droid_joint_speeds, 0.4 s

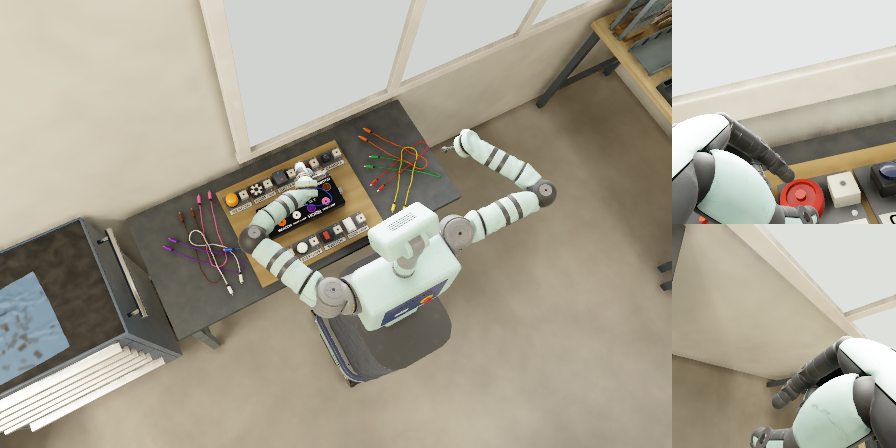R joints 117 121 -108 130 -149 104 -146, 359 -500 1061, -17 -19 -97, 76 -64 0, 11, tips 13 23 104, 13 55 105, 5 37 63. L joints 87 48 -88 101 53 -58 138, 582 34 940, 14 -52 -84, -97 -25 -1, 13, tips 13 -21 105, 12 -58 106, 5 -36 62. Torso joints 244. Base. Camera -148 458 2694, 26 -22 -94, -47 -88 7

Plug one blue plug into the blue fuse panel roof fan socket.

[0.00, -0.01, 0.00, 0.00, 0.00, 0.00, 0.00, 0.87, 0.000, 0.000, 0.000, 0.000, 0.000, 0.000, 0.000, 0.000, 0.000, 0.59, -0.41, -0.35, -0.20, 1.21, -1.09, -0.16, 0.84, 0.000, 0.000, 0.000, 0.000, 0.000, 0.000, 0.000, 0.000, 0.000, 0.000, 0.000, 0.000, 0.000]
